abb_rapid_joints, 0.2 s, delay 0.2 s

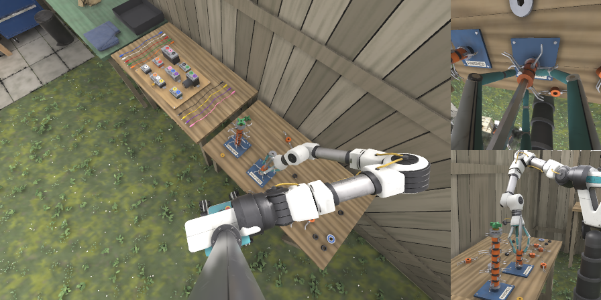R joints 16 109 -62 128 -83 29 16, 247 -336 123, 12 30 -95, -99 6 -11, 52, tips 0 -32 199, 27 16 199, -28 16 199. Torso joints 384. Base. Camera 46 -26 1163, 35 -9 -93, -27 -96 -1
MoveAbsJ [15.6,109.5,-62.3,128.4,-83.0,28.5,16.0], vmax, fine, tool0;
g_MoveTo 51.6;
Set_thumb [0.0,-32.1,199.3];
Set_index [27.5,15.8,199.3];
Set_middle [-28.4,16.4,199.0];
Set_torso [383.6];
Set_base [0.0,0.0,0.0];

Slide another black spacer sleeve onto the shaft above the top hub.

MoveAbsJ [24.2,119.0,-75.6,128.1,-65.9,27.4,-7.3], vmax, fine, tool0;
g_MoveTo 44.2;
Set_thumb [0.0,-28.1,199.3];
Set_index [24.5,13.8,199.3];
Set_middle [-25.4,14.4,199.0];
Set_base [-0.1,0.0,0.0];
